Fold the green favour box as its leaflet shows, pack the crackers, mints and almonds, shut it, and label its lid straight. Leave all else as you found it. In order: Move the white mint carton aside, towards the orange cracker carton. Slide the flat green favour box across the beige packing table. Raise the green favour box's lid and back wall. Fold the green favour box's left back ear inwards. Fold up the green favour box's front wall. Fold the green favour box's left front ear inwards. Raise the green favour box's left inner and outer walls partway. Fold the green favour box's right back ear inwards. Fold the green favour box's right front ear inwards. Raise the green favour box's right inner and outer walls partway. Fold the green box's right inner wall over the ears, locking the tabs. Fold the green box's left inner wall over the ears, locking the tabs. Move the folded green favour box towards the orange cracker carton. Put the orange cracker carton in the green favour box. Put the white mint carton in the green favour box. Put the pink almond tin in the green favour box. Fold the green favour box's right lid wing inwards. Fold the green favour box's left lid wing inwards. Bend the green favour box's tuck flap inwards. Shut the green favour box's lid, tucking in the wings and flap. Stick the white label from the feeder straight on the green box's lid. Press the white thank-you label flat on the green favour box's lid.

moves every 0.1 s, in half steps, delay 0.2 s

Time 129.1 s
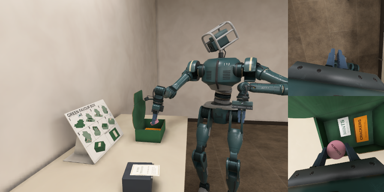C509 R514594537482598504524500597056e552552603 L646590511485597479418500557010e728540509

hold
R498502499
hold
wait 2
R506538506
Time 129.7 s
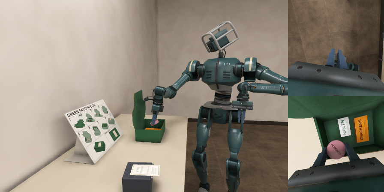C509 R514594536482598504524500597056e552552602 L646590511485597479418500557010e728540509

R510576511
R508602510
R502596504
R500574500
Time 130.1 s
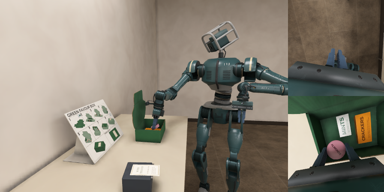C509 R515607538482598505524500597056e554557604 L646590511485597479418500557010e728540509

R500548500
R500530500
R500524500500500500510
R500514500
